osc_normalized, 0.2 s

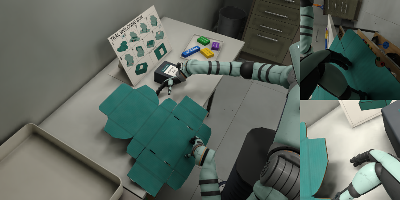R 637 -103 899, -3 95 -31, 80 -16 -57, 81, tips 13 -11 103, 18 89 104, 3 90 105. L 387 94 840, 55 -1 -84, -7 100 -5, 64, tips 13 -1 104, 18 -78 105, 3 -77 105. Base. Camera 215 733 1860, 35 -58 -73, -86 -51 0

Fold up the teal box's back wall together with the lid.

[-0.002, 0.133, -0.008, 0.064, -0.053, 0.000, -1.00, 0.000, 0.000, 0.000, 0.000, 0.000, 0.000, 0.000, 0.000, 0.000, 0.000, 0.000, 0.000, 0.000, 0.000, 0.000, -0.58, 0.000, 0.000, 0.000, 0.000, 0.000, 0.000, 0.000, 0.000, 0.000, 0.000, 0.000, 0.000]
